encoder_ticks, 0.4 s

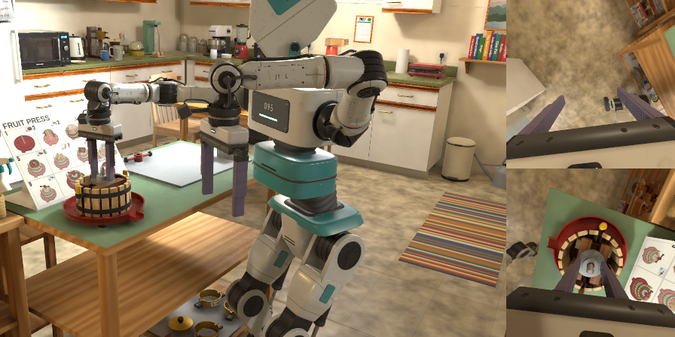R joints 91 31 -82 62 -94 98 -5, 590 -246 128, 0 -1 -100, 59 -81 0, 48. L joints -39 136 39 83 125 -86 21, 493 355 244, 0 0 -100, 0 -100 0, 128. Torso joints 318. Base. Camera 962 1222 630, -51 -81 -30, -85 52 4
3078,2397,1116,2758,981,3163,1995,48,1607,3594,2491,2987,3472,1072,2287,128,318,0,0,2048

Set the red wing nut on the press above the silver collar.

3101,2439,1127,2807,995,3195,2009,48,1607,3595,2491,2988,3472,1071,2288,128,318,0,0,2048
